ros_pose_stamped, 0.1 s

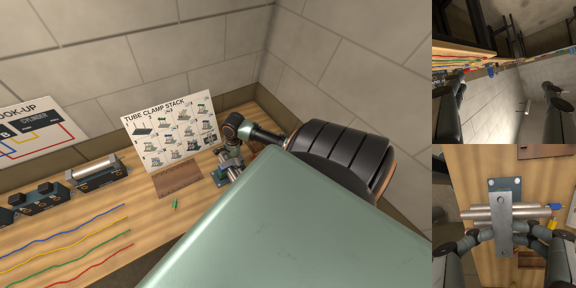R 332 -408 115, -6 0 -100, 94 -34 -6, 25, tips 0 -23 130, 12 19 130, -12 19 130. L 302 501 134, 63 72 -29, -65 69 30, 126, tips 0 75 145, 12 -74 147, -12 -74 147. Base. Head -47 54. Camera 101 -54 824, 40 -43 -81, -73 -68 0
right_pose: {position: {x: 0.3323, y: -0.4076, z: 0.1148}, orientation: {x: -0.819, y: -0.573, z: 0.024, w: 0.019}}
right_gripper: {position: 0.0254}
right_thumb: {thumb_x: 0.0000, thumb_y: -0.0234, thumb_z: 0.1303}
right_index: {index_x: 0.0115, index_y: 0.0190, index_z: 0.1303}
right_middle: {middle_x: -0.0115, middle_y: 0.0192, middle_z: 0.1300}
left_pose: {position: {x: 0.3023, y: 0.5014, z: 0.1336}, orientation: {x: -0.211, y: 0.775, z: 0.329, w: 0.496}}
left_gripper: {position: 0.1261}
left_thumb: {thumb_x: 0.0000, thumb_y: 0.0751, thumb_z: 0.1454}
left_index: {index_x: 0.0115, index_y: -0.0741, index_z: 0.1465}
left_middle: {middle_x: -0.0115, middle_y: -0.0741, middle_z: 0.1465}
base: {forward: 0.0000, left: 0.0000, turn_left: 0.000}
head: {pan: -0.824, tilt: 0.943}

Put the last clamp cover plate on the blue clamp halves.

right_pose: {position: {x: 0.3328, y: -0.4080, z: 0.1105}, orientation: {x: -0.819, y: -0.573, z: 0.020, w: 0.023}}
right_gripper: {position: 0.0109}
right_thumb: {thumb_x: 0.0000, thumb_y: -0.0190, thumb_z: 0.1279}
right_index: {index_x: 0.0115, index_y: 0.0146, index_z: 0.1282}
right_middle: {middle_x: -0.0115, middle_y: 0.0167, middle_z: 0.1288}
left_pose: {position: {x: 0.3020, y: 0.5015, z: 0.1336}, orientation: {x: -0.211, y: 0.775, z: 0.329, w: 0.497}}
base: {forward: 0.0000, left: -0.0001, turn_left: 0.000}
